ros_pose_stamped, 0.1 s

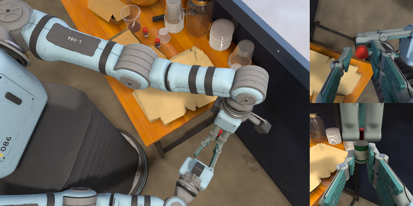R 550 126 184, 34 93 -14, 94 -35 0, 19. L 555 140 236, -5 -14 -99, -33 -93 14, 34. Camera 476 -54 860, -18 35 -92, 96 24 -10
right_pose: {position: {x: 0.5504, y: 0.1264, z: 0.1837}, orientation: {x: -0.620, y: -0.431, z: -0.538, w: 0.374}}
right_gripper: {position: 0.0193}
left_pose: {position: {x: 0.5554, y: 0.1402, z: 0.2356}, orientation: {x: 0.983, y: -0.170, z: -0.012, w: 0.071}}
left_gripper: {position: 0.0344}

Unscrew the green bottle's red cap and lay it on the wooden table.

right_pose: {position: {x: 0.5504, y: 0.1266, z: 0.1837}, orientation: {x: -0.619, y: -0.432, z: -0.538, w: 0.374}}
right_gripper: {position: 0.0000}
left_pose: {position: {x: 0.5553, y: 0.1403, z: 0.2354}, orientation: {x: 0.975, y: -0.209, z: -0.008, w: 0.070}}
left_gripper: {position: 0.0314}
